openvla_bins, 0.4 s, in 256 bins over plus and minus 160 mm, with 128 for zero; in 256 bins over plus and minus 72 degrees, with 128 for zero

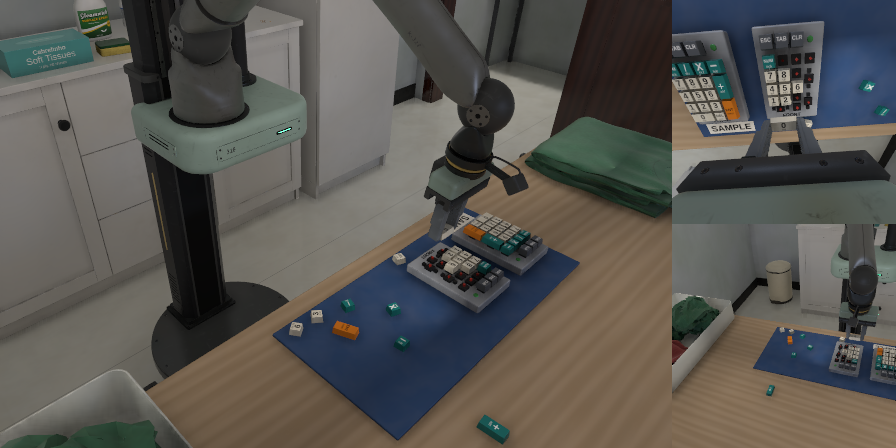R 178 5 902, -14 76 64, -70 39 -60, 35. Base. Camera 596, 2 -82 -57

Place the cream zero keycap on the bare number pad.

130 128 128 128 129 128 55 128 128 128
